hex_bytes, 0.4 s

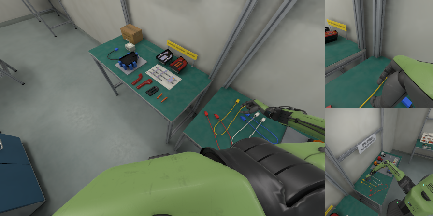R 522 620 342, -46 87 17, 36 1 93, 18, tips 15 24 124, 15 70 125, 6 44 74, -10 40 66. Base. Camera 707, 0 87 49, 100 0 0

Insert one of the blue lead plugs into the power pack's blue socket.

5D171777377DA0FA36CF7800800800800800800800800800800800800800800800
